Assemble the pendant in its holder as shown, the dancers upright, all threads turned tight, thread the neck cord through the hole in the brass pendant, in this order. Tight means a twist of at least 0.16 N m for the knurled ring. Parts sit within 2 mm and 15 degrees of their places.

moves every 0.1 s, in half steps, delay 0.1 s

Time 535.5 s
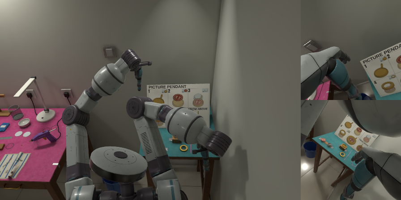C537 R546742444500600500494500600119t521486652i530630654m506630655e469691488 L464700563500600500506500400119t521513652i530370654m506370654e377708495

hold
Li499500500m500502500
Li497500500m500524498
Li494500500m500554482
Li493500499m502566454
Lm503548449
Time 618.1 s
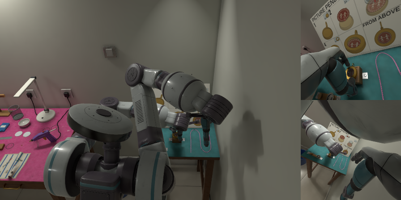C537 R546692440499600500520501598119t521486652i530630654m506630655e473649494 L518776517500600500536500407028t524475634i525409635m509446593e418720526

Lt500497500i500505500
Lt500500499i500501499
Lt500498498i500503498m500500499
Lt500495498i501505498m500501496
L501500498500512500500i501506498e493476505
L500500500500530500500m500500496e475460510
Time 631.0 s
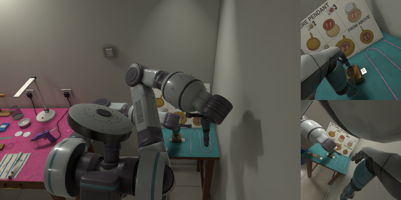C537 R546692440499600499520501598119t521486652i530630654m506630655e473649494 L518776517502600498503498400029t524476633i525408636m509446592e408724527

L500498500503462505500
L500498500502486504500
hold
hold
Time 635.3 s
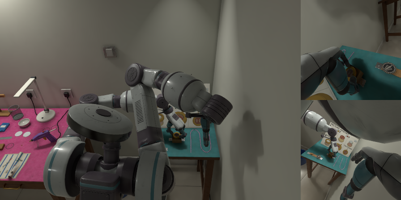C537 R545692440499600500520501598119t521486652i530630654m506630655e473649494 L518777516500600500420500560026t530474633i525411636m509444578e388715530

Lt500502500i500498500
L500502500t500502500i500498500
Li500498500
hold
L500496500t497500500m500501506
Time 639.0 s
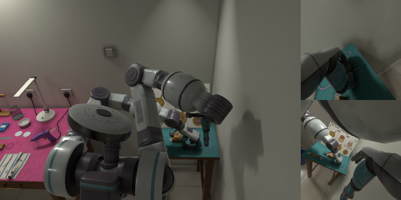C537 R546692440499600500520501598119t521486652i530630654m506630655e473649494 L539787499500600500401500513001t524458632i527428634m509446591e406704529

Li499496502
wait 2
Lt500496500i500502501
Lt500495500i500503501
Lt500495500i500504501
Lt500496500i500504501
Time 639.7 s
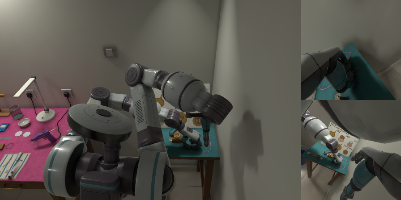C537 R546692440499600500520501598119t521486652i530630654m506630655e473649494 L540787499500600500401500513000t524455633i527428635m509446593e406704529

Lt500497500i501504500
Lt500497500i501505500
Lt500496500i501505500
hold
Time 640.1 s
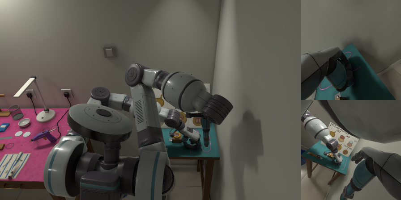C537 R546692440499600500520501598119t521486652i530630654m506630655e473649494 L540787499500600500401500513000t524451633i528432635m509446593e406704529

Lt500496500i500504500
Lt500496500i500505500
Lt500500499i500505499
Lt500497498i500502499
Lt501493496i501506496m500500497
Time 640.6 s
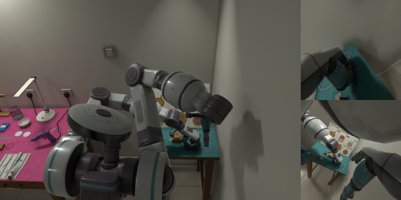C537 R546692440499600500520501598119t521486652i530630654m506630655e473649494 L540787499500600500401500513000t524450634i528434636m509446593e406704529

Lt502489494i502509495m500501496
Lt502488493i502511494
L497502500t502488494m500500496
L499494502m500500496
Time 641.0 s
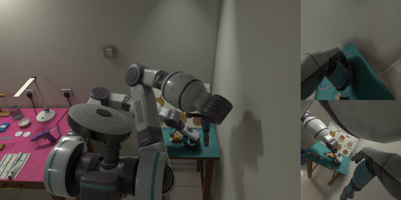C537 R546692440499600500520501598119t521486652i530630654m506630655e473649494 L540787499500600500401500513000t524450634i528434635m509446589e406704529

L499484504m500500496
L499472510500496500500m500500496
L498464527500488500500m500500496
L498462546500480500500m500500496e483468501
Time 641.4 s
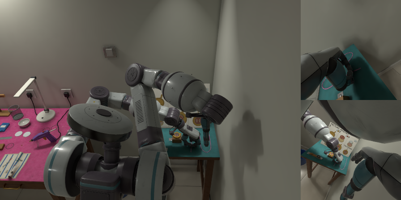C537 R546692440499600500520501598119t521486652i530630654m506630655e473649494 L539784500500600500401500513000t524450634i528434636m509446584e405703529

L497464568500472500500m500499497e487466500
L496466581500464500500m500499498e484468500
L495466591500460500500m500499498e482472500
L488470590501458498500m500499498e482474500
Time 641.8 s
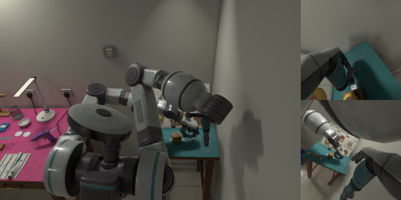C537 R546692440499600500520501598119t521486652i530630654m506630655e473648494 L539776514500600499400500491000t524450634i528434636m509445580e402697529

L473476583503454500500m500499499
L457482571503452500500
L433490556502448501500
L415498546500444500500e438488502
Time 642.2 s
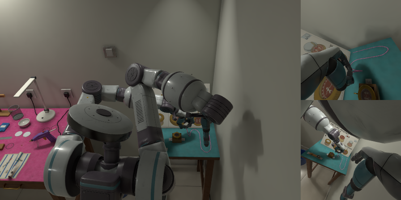C537 R546692440499600500520501598119t521486652i530630654m506630655e473649494 L533772530500600500408500460000t524450634i528434636m509444578e397692529

L404502531499444502500e431490501
L399504522497448500500e430490498
L396506513494452500500e425492496
L394508509493454502500e423498494
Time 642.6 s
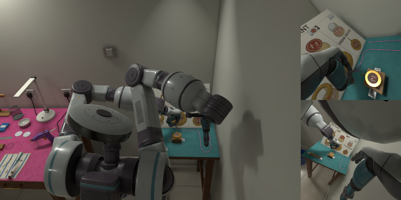C537 R546692440499600500520501598119t521486652i530630654m506630655e473649494 L514772536501600498430499429000t524450634i528434636m509444579e383691530

L393510505490456502500e423500492
L394512504489458501500e421504490
L398508502487456500500e421502487
L399518495483456498500e422518486
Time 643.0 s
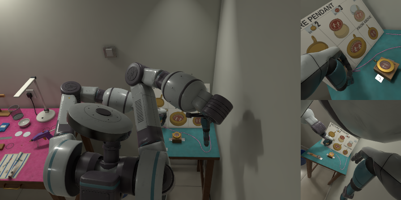C537 R546693440499600500520501598119t521486652i530630654m506630655e473648494 L493773538504600492454494411000t524450634i528434636m509444579e367690528

L409510493478454495500e421512482
L416520481475454492500e423524482
L438518471472458489500e441524483
L464520459469462489500
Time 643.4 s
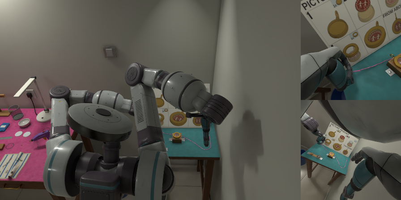C537 R546692440499600500520501598119t521486652i530630654m506630655e473648494 L475776535514597480484482403000t524450634i528435636m509444579e351694524

L498512453468470488500
L525512450471478488500
L545508457472486489500
L557504467475492492500e535518514
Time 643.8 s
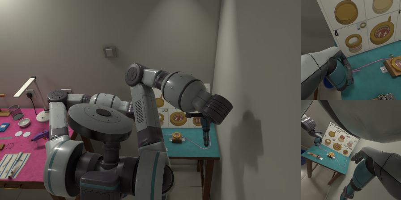C537 R546692440499600500520501598119t521486652i530630654m506630655e473648494 L476778525528589465500463407000t524450634i528435636m509444579e346700523

L562502480480498493500e549512516
L563502491484502494500e548512515
L562500501488506495500e546516514
L559498511491506495500e548514512
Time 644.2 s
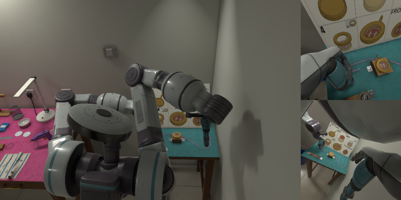C537 R546692440499600500520501598119t521486652i530630654m506630655e473649494 L489778521532582453500451413000t524450634i528435636m509444579e354704526

L554502514494506495500e539512510
L547500519494506495500
L538498520495508496500
L531500516497506497500
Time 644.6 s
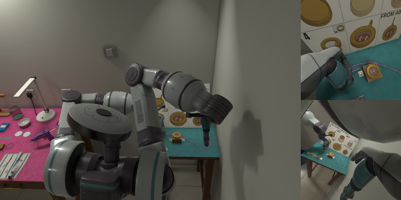C537 R546692440499600500520501598119t521486652i530630654m506630655e473648494 L499778524532579448494446416000t524450634i528435636m509444579e363706528

L524500512498504499500
L516500509498502499500
hold
L502500501501500498500
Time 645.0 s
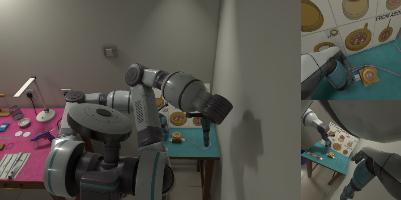C537 R546692440499600500520501598119t521486652i530630654m506630655e473649494 L504778526531578445491445417000t524450634i528435636m509444579e368708529

hold
hold
hold
L503498500
L507494501500498500500
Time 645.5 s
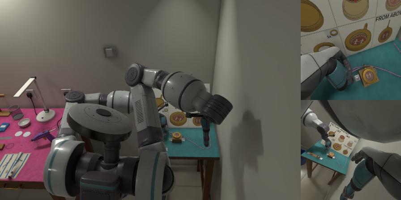C537 R546692440499600500520501598119t521486652i530630654m506630655e473648494 L504778526531578446491446417000t524450634i528435636m509444579e368708529

L511492499500494500500
L515490497500494500500
L518492497500494500500
L518494500500494500500
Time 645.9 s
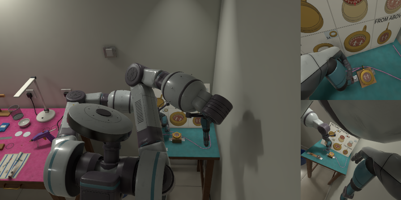C537 R546692440499600500520501598119t521486652i530630654m506630655e473649494 L506777526533578447493446416000t524450634i528435636m509444579e370707529

L516500500
L513502500
L514506499e514496502
L516506500500500503500
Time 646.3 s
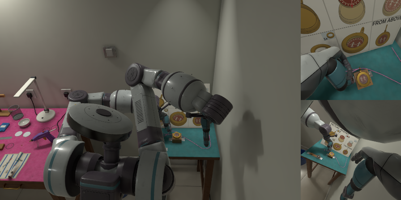C537 R546692440499600500520501598119t521486652i530630654m506630655e473649494 L509776526534578447495446416000t524450634i528435636m509444579e373707530

L518506500499500507500
L518508500498500509500
L521510500499500510500
L521510500499500510500
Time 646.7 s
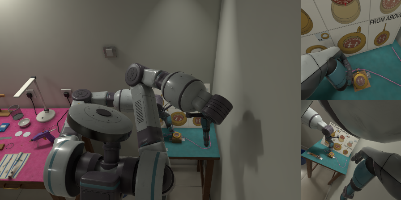C537 R546692440499600500520501598119t521486652i530630654m506630655e473649494 L513778526531579447498445417000t524450634i528435636m509444579e379706530

L517508502498500509500
L510506501499500507500
L506502500
L503500500
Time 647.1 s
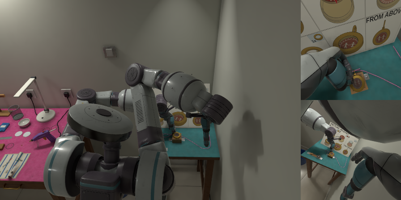C537 R546692440499600500520501598119t521486652i530630654m506630655e473649494 L516779526526580446501444417000t524450634i528435636m509444579e385706531

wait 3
Lt502490494i502508495m500500501
Lt501497496i500501497m500501506
Lt500506499i499494499m500499509
Lt500509499i498491500m500501511
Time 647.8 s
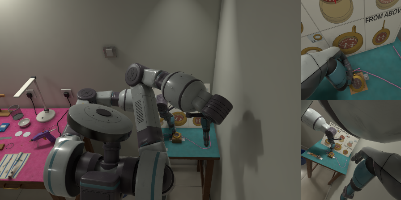C537 R546692440499600500520501598119t521486652i530630654m506630655e473649494 L516779526526580446501444417000t524450634i528434635m509445580e386706531

Lt501509500i499491501m500501508
Lt500505501i499495501
Lt500502501i500499500m500500502
hold
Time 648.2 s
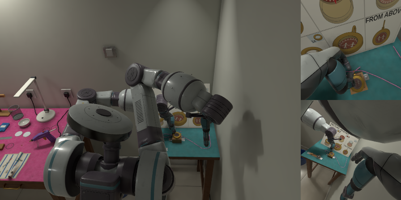C537 R546692440499600500520501598119t521486652i530630654m506630655e473649494 L516779526526580446501444417002t524458632i527425635m509446591e386706531

hold
L500498500
L500496500
L500494500
L500492503
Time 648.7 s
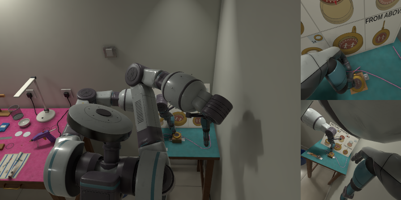C537 R546692440499600500520501598119t521486652i530630654m506630655e473649494 L516779526526580446501444417003t524458633i527425635m509446592e386706531

L500490503
L500488503
L500488503
L500488506
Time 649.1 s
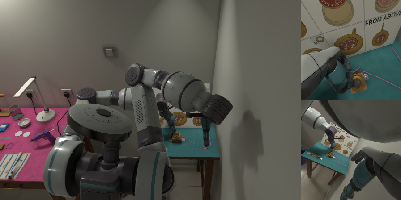C537 R546692440499600500520501598119t521486652i530630654m506630655e473649494 L516777527526580446501444417003t524459633i527425635m509446592e386705531

L502492504
L500494503
L500498500
hold
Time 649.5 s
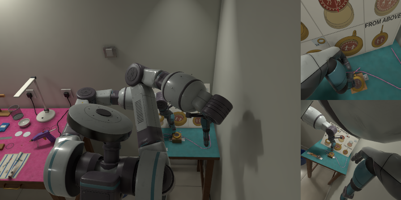C537 R546692440499600500520501598119t521486652i530630654m506630655e473649494 L516775527526580446501444417003t524459633i527425635m509446592e386704531

hold
L503500500502498504500
L507498498502494510500e527478499
L513498498504490517500
L518498497506486521500
